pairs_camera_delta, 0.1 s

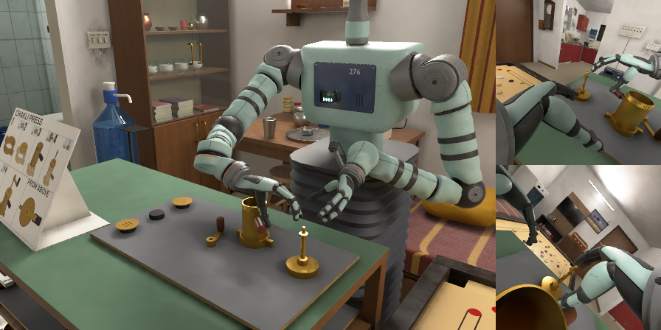R 69 112 853, 41 91 0, 69 -31 -65, 69, tips 13 -1 105, 20 81 106, 5 81 106. L 160 100 963, -84 55 3, -18 -31 93, 81, tips 13 10 103, 20 -89 104, 5 -89 105. Base. Camera 494, -1 -95 -32

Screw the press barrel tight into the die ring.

R: position x=+0 y=+0 z=+0 grip=+2 thumb thumb_x=-1 thumb_y=-1 thumb_z=+0 index index_x=+0 index_y=+0 index_z=+0 middle middle_x=+0 middle_y=+1 middle_z=+0 | L: position x=-13 y=+4 z=-1 rotation rx=+0.0 ry=+0.0 rz=-0.1 thumb thumb_x=+0 thumb_y=+0 thumb_z=+0 | base forward=+0 left=+0 turn_left=+0.0
